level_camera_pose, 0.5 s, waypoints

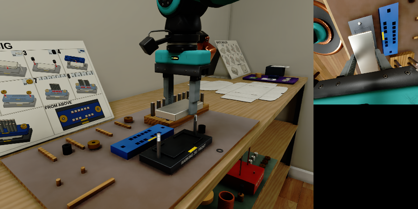R 52 138 458, 0 100 0, -76 0 64, 52. Camera 258, 0 28 96, 100 1 0
R513534364500600500424500564052

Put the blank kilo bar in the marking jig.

R513550364500600500424500564042
